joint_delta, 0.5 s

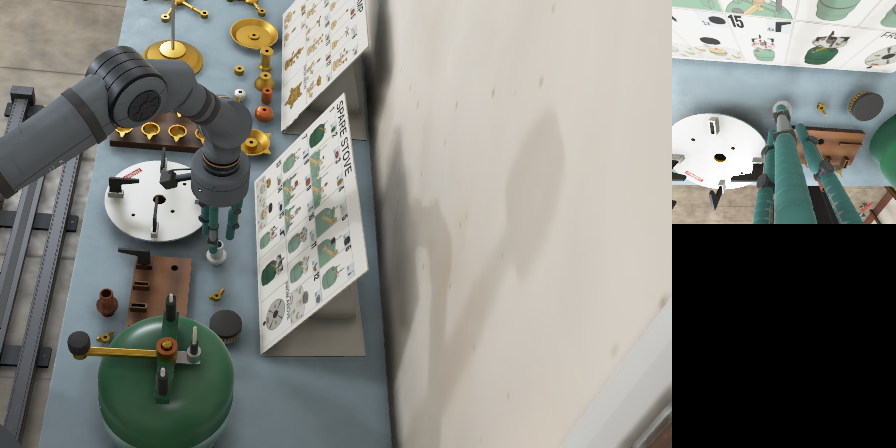R joints 5 -45 66 74 -12 46 -22, 566 278 84, 1 1 -100, 76 -65 0, 36. Torso joints 831. Camera 568 -783 1391, 13 64 -76, 99 -3 15

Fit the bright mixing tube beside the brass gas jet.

R489513554473509469506500
